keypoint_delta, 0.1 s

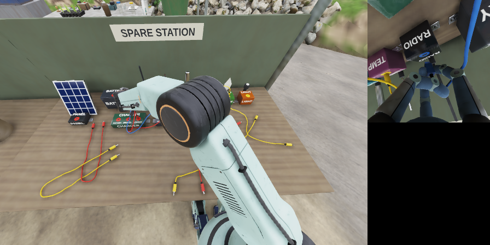R -224 484 539, -1 61 79, -55 -66 50, 21, tips 0 28 101, 6 14 145, -5 -10 138. Base. Head -3 54. Camera 581, 0 81 58, 100 0 0

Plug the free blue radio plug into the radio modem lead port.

R500482495493490508509509493t500500500i488485491m508509499 B500500500 E500499
